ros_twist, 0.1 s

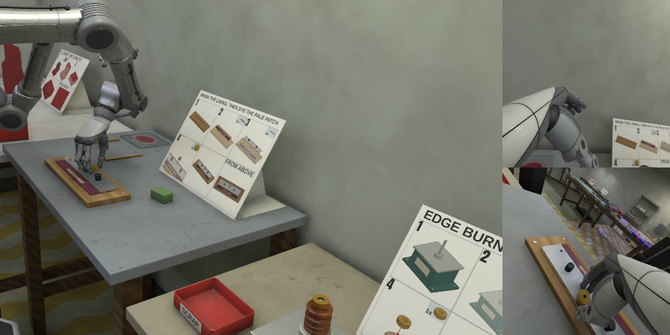R 503 -87 43, 1 2 -100, -84 -53 -1, 33, tips 15 26 134, 26 75 135, 7 75 135, -11 43 71. L 639 112 346, 41 -73 -56, -91 -31 -26, 104, tips 9 10 133, 25 -112 135, 7 -113 135, -11 -113 131. Camera 199 -1450 558, 51 79 -34, 86 -51 9

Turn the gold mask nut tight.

right_twist: {linear: {x: 0.005, y: 0.009, z: 0.003}, angular: {x: 0.02, y: -0.02, z: 1.47}}
right_gripper: {position: 0.020}
right_thumb: {thumb_x: 0.005, thumb_y: 0.033, thumb_z: 0.000}
right_index: {index_x: 0.000, index_y: -0.013, index_z: 0.000}
right_middle: {middle_x: 0.000, middle_y: -0.033, middle_z: 0.000}
right_ring: {ring_x: 0.000, ring_y: 0.000, ring_z: 0.000}
left_twist: {linear: {x: -0.001, y: 0.005, z: 0.000}, angular: {x: 0.00, y: 0.00, z: 0.00}}
left_gripper: {position: 0.104}
left_thumb: {thumb_x: 0.000, thumb_y: 0.000, thumb_z: 0.000}
left_index: {index_x: 0.000, index_y: 0.000, index_z: 0.000}
left_middle: {middle_x: 0.000, middle_y: 0.000, middle_z: 0.000}
left_ring: {ring_x: 0.000, ring_y: 0.000, ring_z: 0.000}
